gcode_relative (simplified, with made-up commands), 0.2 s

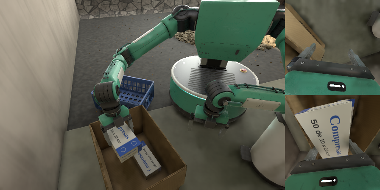R 715 -368 322, 17 21 -96, -81 59 -1, 95. L 583 -39 321, 0 0 -100, 0 100 0, 110. Camera 1028 -138 857, -71 -28 -64, -34 94 -4

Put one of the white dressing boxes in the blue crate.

T1 G91 G1 X-39.4 Y-14.0 Z14.0 A0.4 B-0.3 C-4.5 S92.9
T2 G91 G1 X0.0 Y0.1 Z0.0
